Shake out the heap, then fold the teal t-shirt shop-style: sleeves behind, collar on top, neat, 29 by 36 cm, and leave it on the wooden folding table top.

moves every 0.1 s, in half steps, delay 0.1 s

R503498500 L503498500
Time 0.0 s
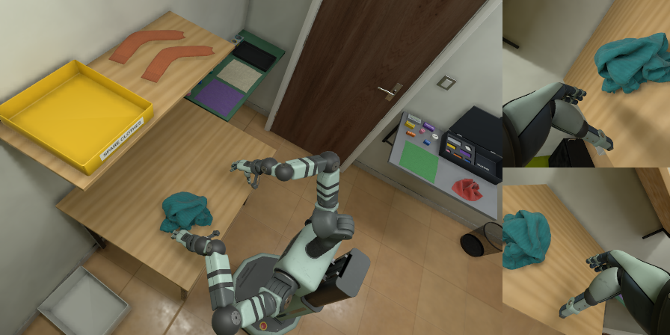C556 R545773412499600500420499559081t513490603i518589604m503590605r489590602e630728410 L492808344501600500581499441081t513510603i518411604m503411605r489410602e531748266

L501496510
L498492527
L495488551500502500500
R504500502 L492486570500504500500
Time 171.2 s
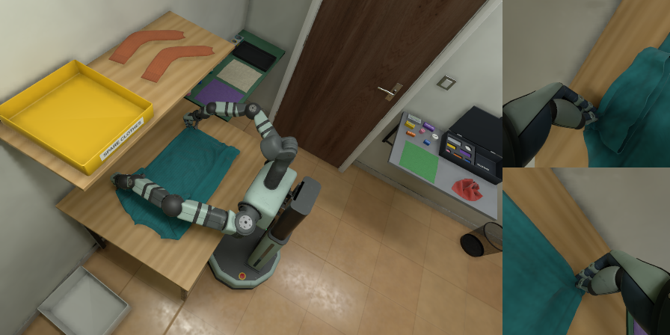C556 R475848537498600501413498549000t511533605i519541605m504542605r490538602e563779515 L403849427498600502576503435000t512469605i518458605m502459605r489462602e478779372

R513468493504500507500 L526448487504496504500
R513474493504500507500 L526454484504494504500m503510494
R513476493504500507500 L526456484504494504500
R513476493504500507500 L529454484503496503500
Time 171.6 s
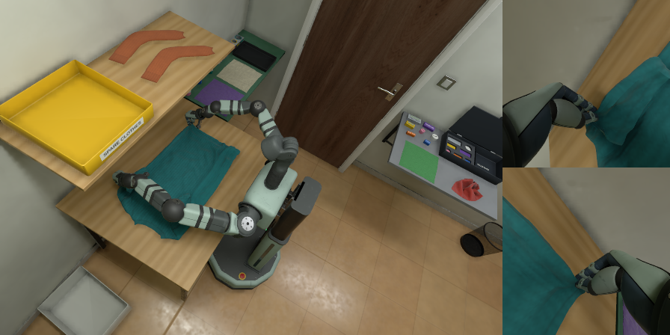C556 R478842536493600504413492549000t511533605i519541605m504542605r490538602e568775517 L408838424494600505578508438000t512469605i518458606m502459605r489462602e479769363

R514476492504500507500 L530454483503496503500
R514476492503500506500 L530456483504494504500
R516478491503500506500 L529458481504494504500
R519482491504500507500 L532462481501494504500
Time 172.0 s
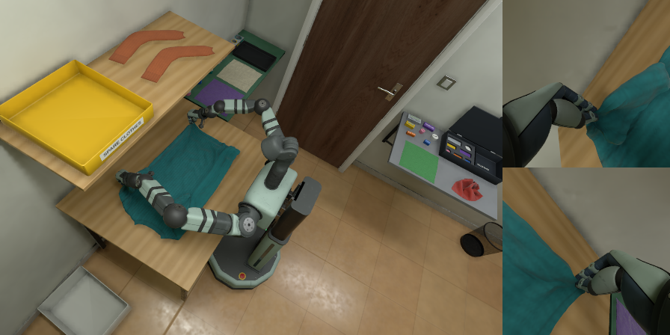C556 R480837534488599507414486549000t511533605i518541605m504542605r490538602e574773519 L413829421491599507580512441000t512469605i518458606m502459605r489462602e482762354

R520484489504500507500 L535468479503494506500
R524490488504500507500 L541478476504494507500e512492457
R529494484505500509500 L545488475505492506500e512498454
R530496483507500510500 L548494472505492506500e513500455
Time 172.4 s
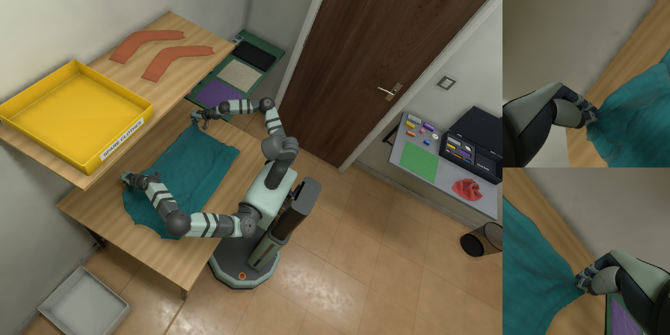C556 R484835532483598510415480548000t511533605i518541605m504542605r490538602e580772521 L421823417486599509582517445000t512469605i518458606m502459605r489462602e485757345

R530498483504500510500 L548496472504492507500
R532500481504500510500 L549500474505492509500
R532502481505500509500 L549502474505492509500
R530506483505500509500 L546508473504492507500
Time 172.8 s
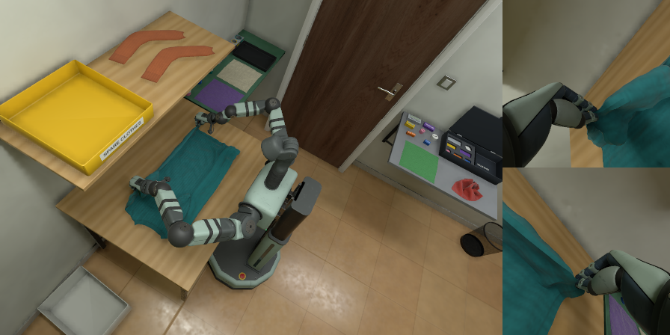C556 R490835529476596514416472547000t511533605i518541605m504541605r490538602e588773523 L431823411480597512584524451000t512469605i518458606m502459605r489462602e489757335

R527508485505500509500e531522510 L542516475504492507500
R527512485505500509500 L541526476504492507500
R526514487504500510500 L540530479504492507500
R525516485504500510500 L540532479504492507500
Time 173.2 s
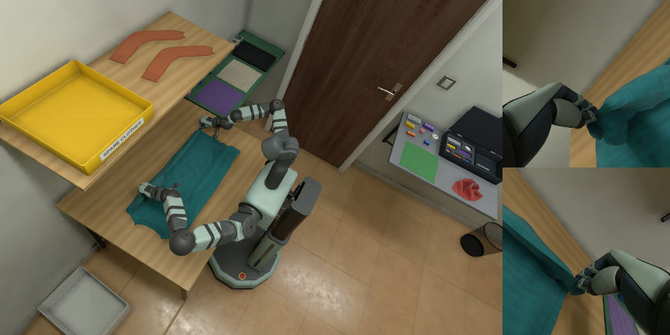C556 R496837526470594517418465546000t511533605i518541605m504541605r490538602e594777525 L439827406473595513585530456000t512469605i518458606m502459605r489462602e491759328

R526518484505500509500 L539534477503492509500
R525518485505500509500 L538536479503492509500
R524518488505500509500 L536536480504492507500
R522520488505500509500 L533538483504492507500e489528500
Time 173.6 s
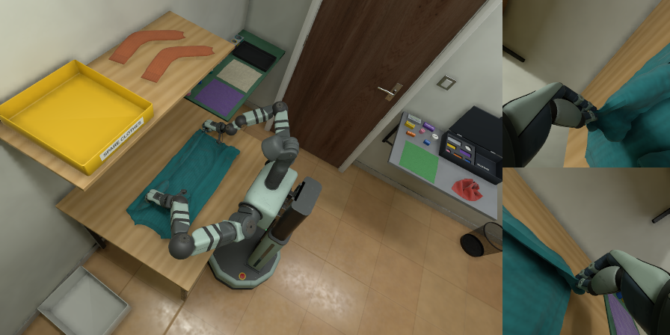C556 R500841523464591521421458545000t511533605i518541605m504541605r490538602e600781526 L447834402467593514585536462000t512468605i518457606m502459605r489462602e491762326

R522522488504500507500 L530542483503492506500e487530501
R519522488504500507500 L527544485501494504500e487526507
R517520489504500507500 L525542485501494504500
R516520491503500506500 L522538488501494504500
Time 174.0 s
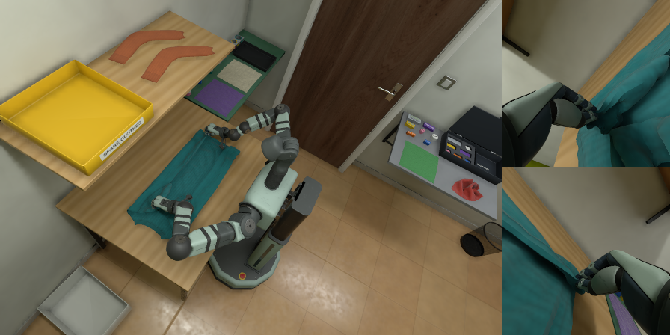C556 R504845521459588524423452543000t511533605i518541605m504541605r490538602e605786526 L453843399462592514586540467000t512468605i518457606m502459605r489462602e488767326

R513512493 L516528491503496503500
R507506496500498503500 L510514496501498501500
L504504496
hold
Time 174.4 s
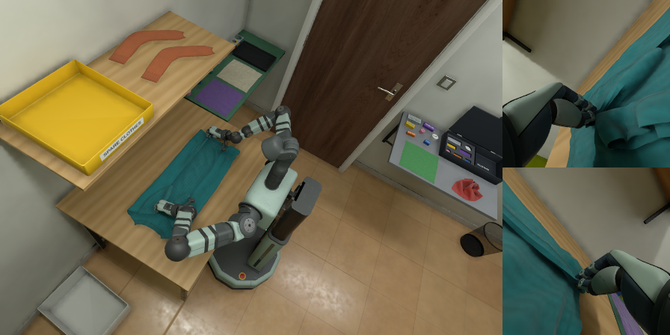C556 R506848520457587524424450542000t511533605i518541605m504541605r490538602e607789527 L455848397460591514586542470000t512468605i518457606m502459605r489462602e487771326

hold
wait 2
L500498500
L497498500
hold
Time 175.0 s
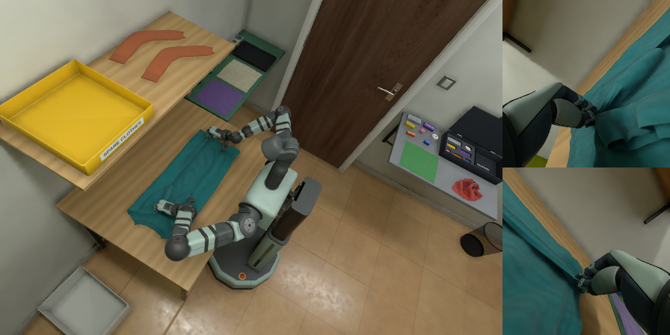C556 R506848520456587524424450542000t511533605i518541605m504541605r490538602e607789527 L455848397460591514586542470000t512468605i518457606m502459605r489462602e487771327

hold
hold
R509500495 L507500496
R514500492 L513500493
R519500491500502500500 L517498492
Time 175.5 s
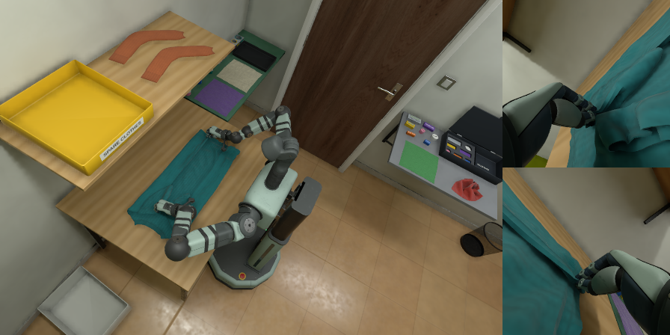C556 R507848520456587524424450542000t511533605i518541605m504541605r490538602e607789527 L455848397460591514586542470000t512468605i518457606m502459605r489462602e487771326

R516500491 L516498494
R510500493 L510498496
hold
hold
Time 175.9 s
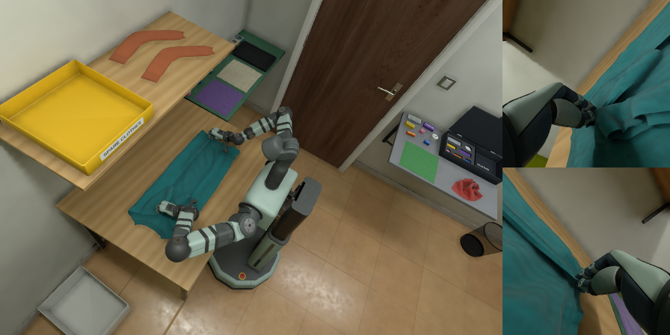C556 R509848518457587525425450543000t511533605i518541605m504541605r490538602e609790526 L458848396460591514586542470000t512468605i518457606m502459605r489462602e487772326

hold
Rt506535480r500501500 Lt505465480
Rt504523489i498490495m500497497r499506501 Lt503476488i498513494m501503497r500495501
Rt502502498i499507501m499510500r499518502 Lt501496497i499498499m500492500r499489501
Rt501488500i500516501m499516501r500517500 Lt500509500i499489500m500484501r500483500
Rt502485500i499517500m500515500 Lt500512500i499488499m501485500r500488500
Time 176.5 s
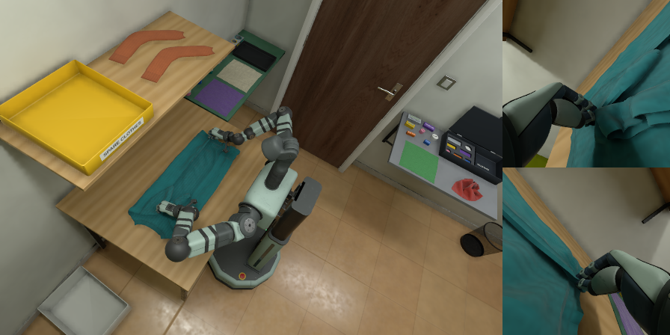C556 R509848518457587525425450543000t511534604i518543606m504544605r489544603e609790526 L458848396460591514586542470000t512467604i519456606m502457605r489458603e487771326

Rt501485501i499515499m500511500r501507499 Lt500514500i499486499r501493499
Rt501493500i499506499m500504500r500505500 Lt500506500i500493500m501497500r500495500
Rt500498500i500501500r500503500 Li500498500
Lt500499500
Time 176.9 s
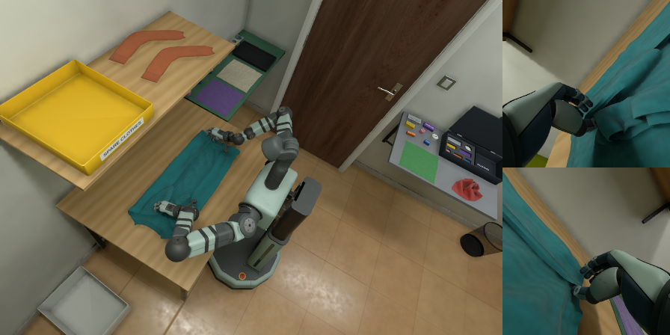C556 R509848518457587525425450543027t513520604i517560605m503559605r490558602e609790526 L458848396460591514586542470024t512479604i517442605m503443605r489445602e487771326

Lr500499500
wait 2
R501498499 Lm500499500
R503488497499498499500m500501500r500501500 L504490502500500497500e497498511
R504476496499498496500t500499500i500501500r500502500 L503476500499500496500t500502500i500498500m500498500r500498500e498488515
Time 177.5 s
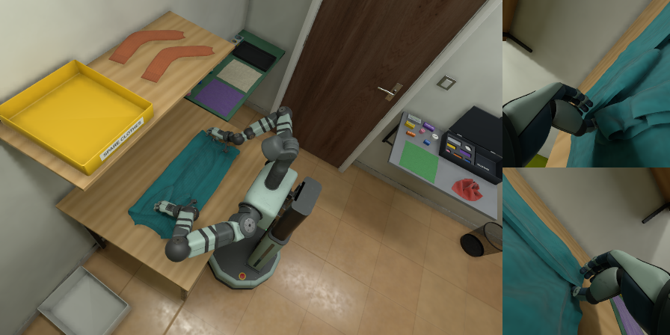C556 R509848518457587524424450543027t513519604i518559606m503559605r490559602e609790526 L458848396461591514586542470023t512478604i518443605m503443605r489443602e487771326

R506460497497500494500t500498500i500502500m500502500r500502500 L500458497497500494500e502472514
R504450496495500491500t500499500m500501500 L497446497496500493500t500502500i500498500m500498500r500498500
R502444493491498484500t500497500i500503500m500503500r500503500 L493444498492504486500t500503500i500497500m500497500r500497500
R503446494488498476500t500499500i500501500m500501500r500501500e461424493 L487446501491506478500m500498500
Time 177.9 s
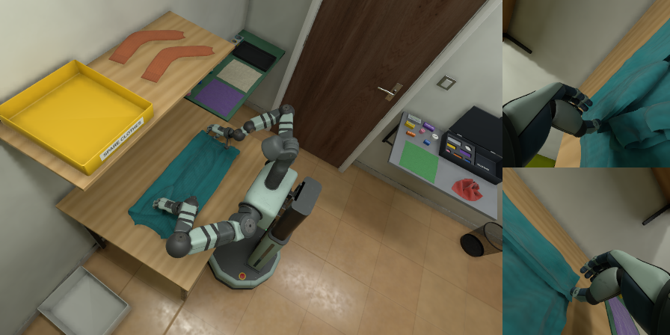C556 R510839517461590521422456544029t512518604i518561606m503560606r489561602e611785526 L458839396466593512588536468027t512480604i518441605m503441605r489441602e488766328

R503444497487502471500t500496500i500504500m500504500r500504500e455416487 L484446501491508476500t500505500i500495500m500495500r500495500
R503446500487504471500t500499500i500501500m500501500r500501500e458430484 L486446502491510478500t500502500i500498500m500498500r500498500
R503456497488502476500t500496500i500504500m500504500r500503500 L489456502494508481500t501504500i500496500m500496499r500496500
R503468497492500483500i500502500r500502500 L493468504495506486500m500497499
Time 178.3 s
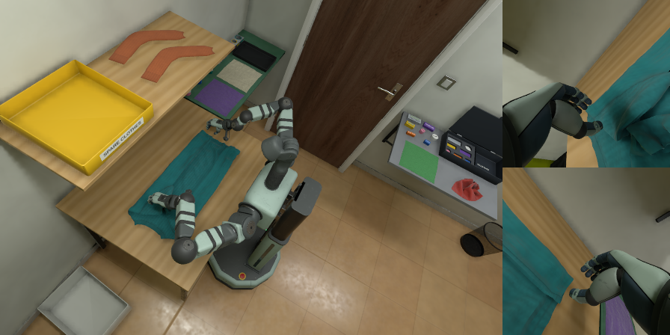C556 R511828516479597512415476547035t512516604i518563606m503563606r489564602e604770524 L455828397482598507590520461034t512484604i518437605m503437605r489437603e493761322

R503484500496500490500 L497482503m500498500
R503494500 Lt500502500
hold
L503500497500500500500
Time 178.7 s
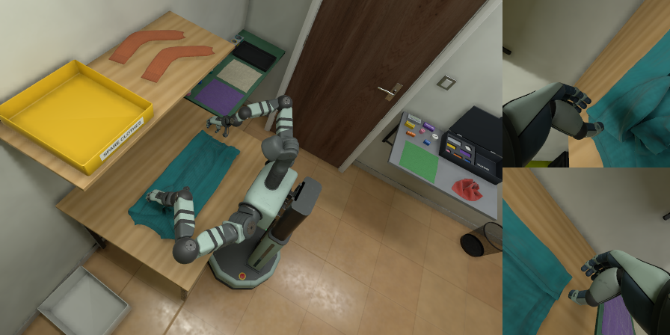C556 R511825516485599509414483548040t512513604i518565606m503566606r489566602e601765522 L454825397487599506590514459039t513487604i518435605m503435605r489434602e495759322

hold
L501498499 B499506503
B497517508
B495530515
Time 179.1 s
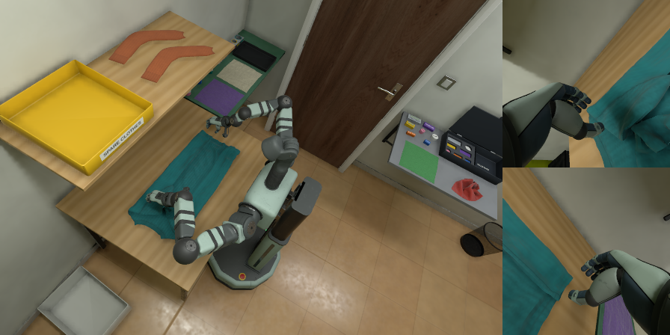C556 R510826515485599508414483547040t512513604i518565606m503566606r489566602e601765522 L454825396487599505590514460040t513487604i518435605m503435605r489434602e495759321

B493541520
B492551525
B491558527
B489562530
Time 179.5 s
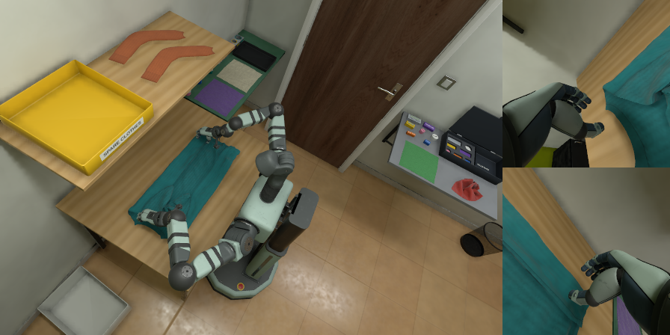C556 R497825491485598508411483542040t512513604i518565606m503566606r489566602e588765506 L448825368487599505593514465040t513487604i518435605m503435605r489434602e494760299

B488563531
B489564532
B490561530
B490555527
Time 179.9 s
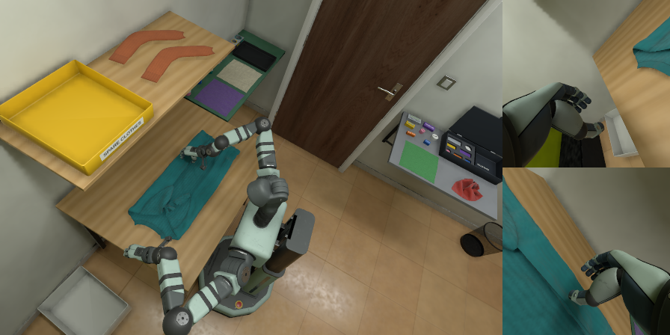C556 R480825455484598506407483533040t512513604i518565606m503566606r489566602e570765480 L443825329486599504595514474040t513487604i518435605m503435605r489434602e494759265

B491549524
B494539519
B496528514
B498515507
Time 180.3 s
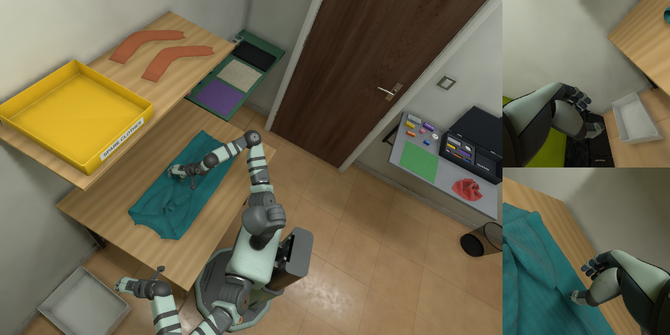C556 R470825429484598506405483527040t512513604i518565606m503566606r489566602e557765458 L441825300486599503597514480040t513487604i518435605m503435605r489434602e497759239

hold
hold
hold
hold
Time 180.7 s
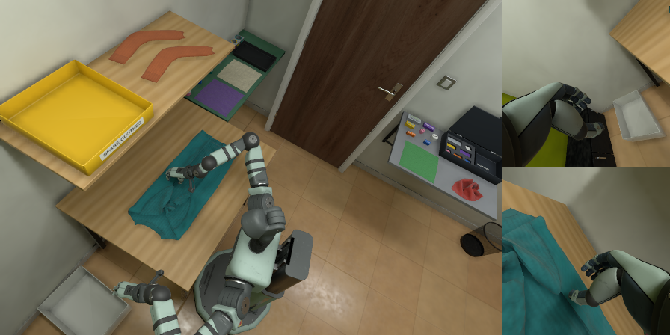C556 R469826427484599505405483527040t512513604i518565606m503566606r489566602e555766454 L441825298486599502597514481040t513487604i518435605m503435605r489434602e498759234

hold
hold
hold
hold
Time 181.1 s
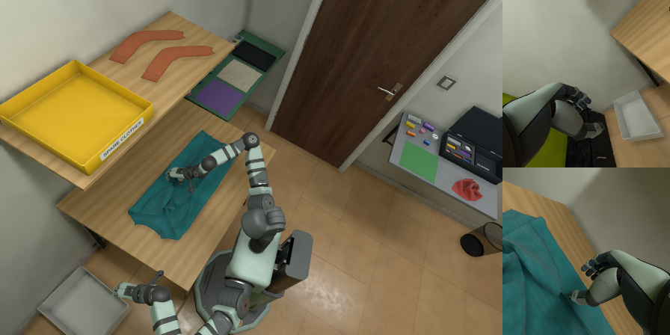C556 R469825426483598505405483527040t512513604i518565606m503566606r489566602e555765454 L441825298486599503597514481040t513487604i518435605m503435605r489434602e498759234

R496498496500496500500 L508498512500506500500
R488498490500490500500 L515500522499516499500
R479498484500484497500 L523500533499524499500
R474500481500478497500i500501500r500501500 L528500545499530499500i500499500m500499500r500499500
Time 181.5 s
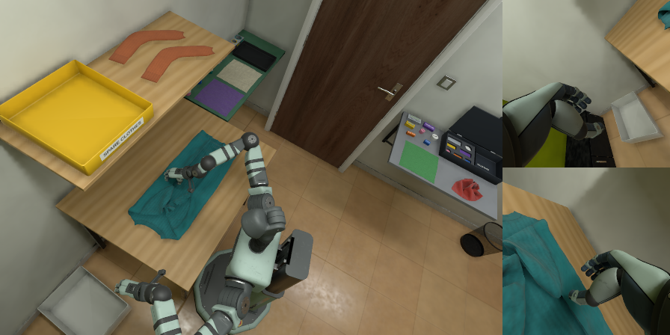C556 R467825425484599504404483522040t512513604i518565606m503566606r489566602e554765454 L443825301487599503596514474040t513487604i518435605m503435605r489434602e498759234

R471500481500476497500 L531500551499534499500
R471500481500476497500 L531500551499536499500
R470498479500478497500 L531500551499536499500
R470498479500478497500 L529502549497534497500
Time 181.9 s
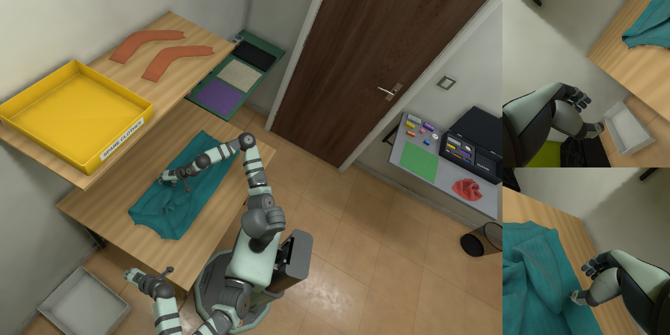C556 R460825421486599502401486505040t512513604i518566606m503566606r489566602e550765452 L449826311489599505586512451041t513487604i518434605m503434605r489434602e497759235

R470498479499476499500 L529502549499534496500
R470498479497476497500 L531500551500534497500
R471500478499478496500 L531498551499534499500
R471498478500478497500t500499500 L531500551499534499500t500501500
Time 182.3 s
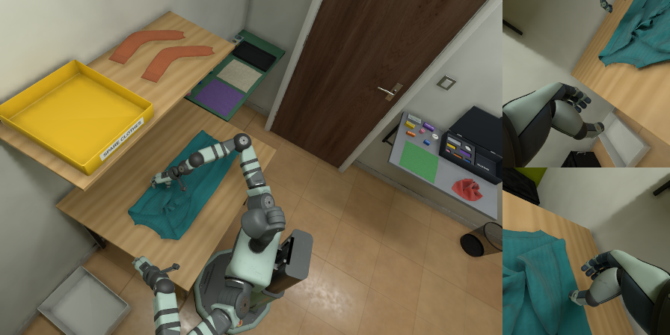C556 R453825416488599499401488488040t512513604i518566606m503566606r489566602e545765450 L455826322492600506572510431041t513487604i518434605m503434605r489434602e494758238

R471500478500476497500 L529500549500534497500
R470500479500476497500 L529502549500534497500e478502526
R470502479500478497500 L529502549499534499500e476504527
R470504476500476497500 L529506546499534499500
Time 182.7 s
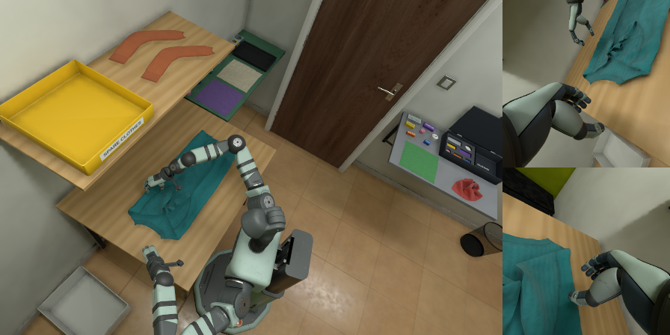C556 R447825412491600498405491471041t512512604i518566606m503566606r489566602e538764447 L461826333496600507552508415041t513488604i518434605m503434605r489433602e490757244

R470508473500476497500 L528508542499534499500
R470514471501474499500 L527512541499534499500
R469516469501474499500 L525516539499534499500
R469518469503474497500 L525516539499534501500
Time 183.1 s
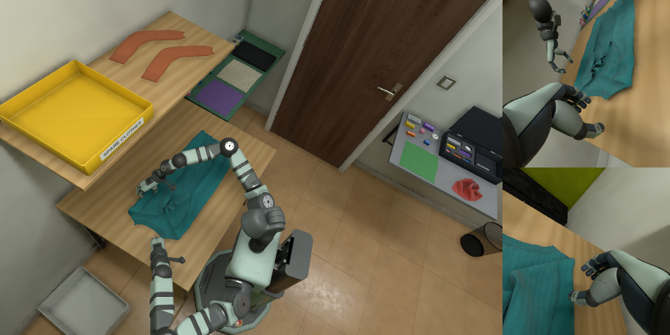C556 R440828406493600497411493454041t512512604i518566606m503566606r489566602e530765442 L466829342498600506529506405041t513488604i518434605m503434605r489433602e486757250

R470518468503474497500 L527516538499534501500
R470520468502472496500 L527518538499534499500
R469520469502474496500 L526516536499534499500
R469520469503474497500 L524516538500534500500
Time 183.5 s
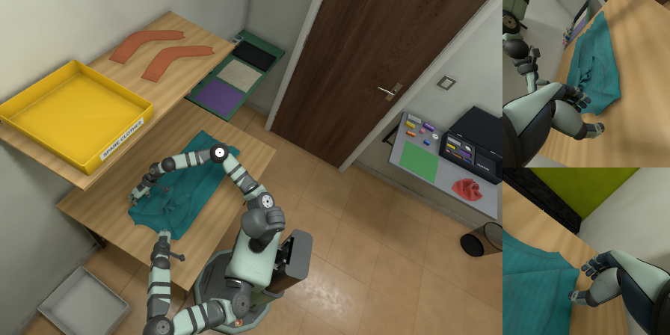C556 R433832400497600498422496437041t512512604i518566606m503566606r489566602e520767434 L472833350500600505505505400041t513488604i518434605m503434605r489433602e481758259

R469520469503474497500 L527516538499534501500
R470518471503474497500 L526516536499534501500
R477514475501480499500 L522514529499528499500
R484510480501486499500 L516510520499520499500
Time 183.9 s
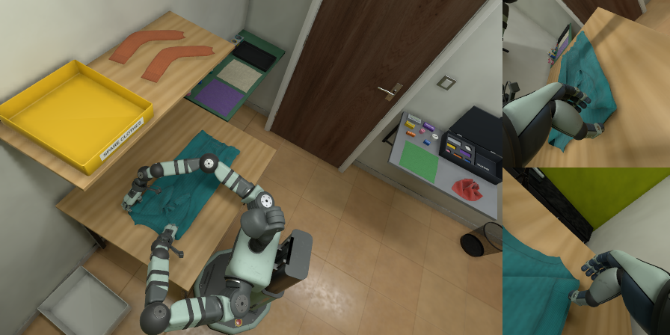C556 R425837393500600500436500423041t512512604i518566606m503566606r489566602e508772420 L477837359501600504478504403041t513488604i518434605m503434605r489433602e477759271

R493504490500492500500 L510504510500510500500
hold
R503498500500500500500
hold
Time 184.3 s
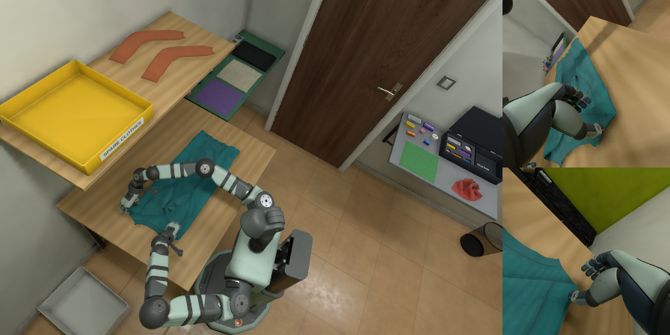C556 R424837392500600500439500420041t512512604i518566606m503566606r489566602e507774417 L478837360501600503473504404041t513488604i518434605m503434605r489433602e477759272

hold
R501508499500498500500 L503508500500506500500
R497516497500494500500t500501500 L503516500500512500500t500499500
R495528494500488500500 L503528500500520500500m500501500
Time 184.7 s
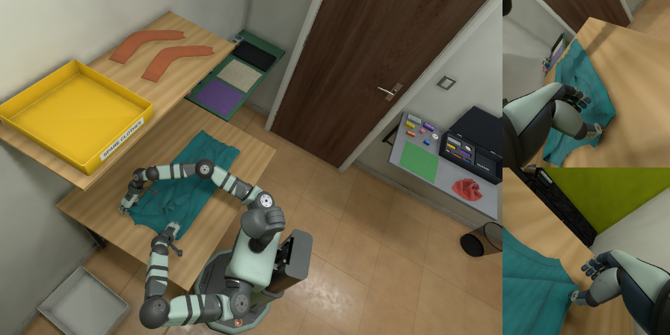C556 R424839391500600500440500420041t512512604i518566606m503566606r489566602e506774417 L478838360501600504470504405041t513488604i518434605m503434605r489433602e476760273

R493536493500486500500 L504538499499526501500e485528522
R493540495501490501500 L506544500499522501500
R496536496 L506542500501512501500
R500528497500498500500 L504534499501506501500
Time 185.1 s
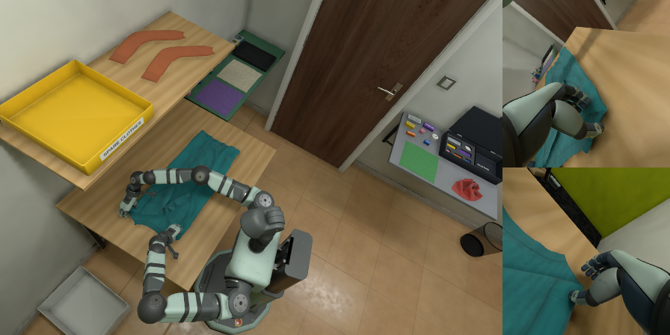C556 R421846391500600500447500415040t512513604i518566606m503566606r489566602e503781412 L478847360502600503456503410040t513487604i518434605m503435605r489433602e474764276

R503520500500498500500 L504522499
R504510499 L504512499500502500500
R504502499
hold
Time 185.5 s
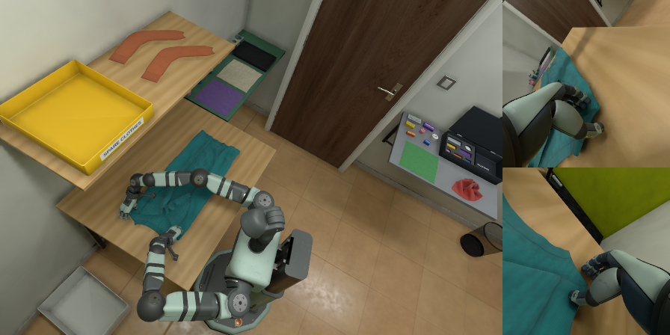C556 R421850390500600500448500415040t512513604i518566606m503566606r489566602e502785410 L479851360501600503454504411040t513487604i518434605m503435605r489433602e473767278

Rt501500500
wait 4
R504500499 L500500500
R504502499 L500504500
R504504499 L503506500
R503506500 L503506500
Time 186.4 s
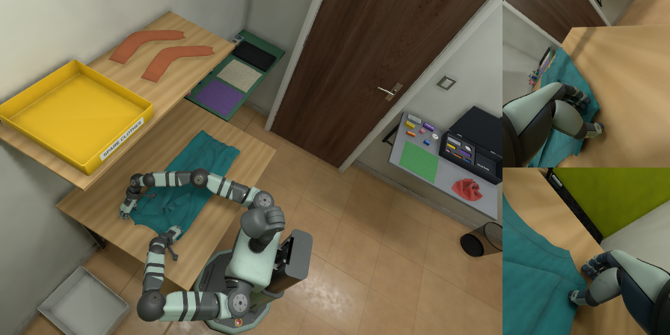C556 R421850390500600500448500415041t513513604i518566606m503566606r489566602e502785410 L479852360501600503454504411040t513487604i518434605m503435605r489433602e473768278

R504506499 L503504500
L501504499
Rt500501500 L501506499i500501500
L500506500
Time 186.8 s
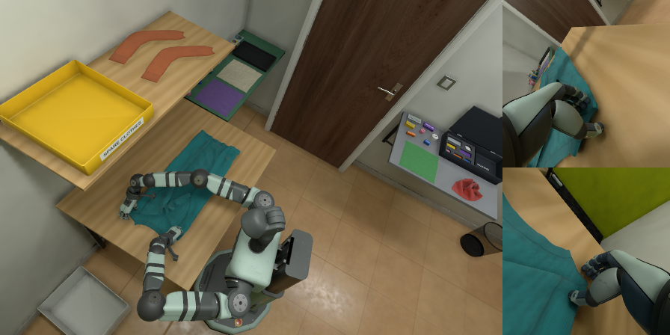C556 R421851390500600501448501415041t513512604i518566606m503566606r489566602e502786410 L479852360501600504454504411040t513487604i518434605m503435605r489433602e472768278

hold
R504506502 L501504499m500499500
hold
Rt500501501i500498500m500498500r500499500 L501504499t500499500m500500501r500502500
Rt500502500r500496500 L501504501r500504500
R506506500t500508499i500495499m500497499r500493500 Lt500492500i500504500m500502500r500506500
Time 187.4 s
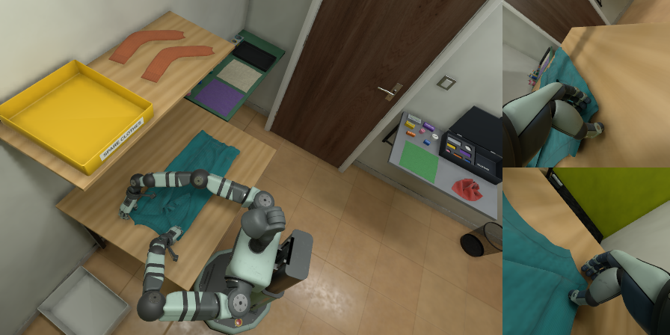C556 R421851390500600501448501415039t513513605i518565606m503565606r489566602e502786410 L479853360501600504454504411040t513487604i518434605m503435605r489434602e472769278

R506506503t500502500i500498500m500497500r500498500 L503506503t500498500i500502500r500502500
R506506503t500502500i500498500m500499500r500498500 Lt500496500i500505500m500504500r500502500
Rt501512498i500494499m500496499r500496500 L501504501t500498500m500504500r500502500
R506506503t500501500i500498500m500498500r500497500 L503504500t500497500i500504500r500504500
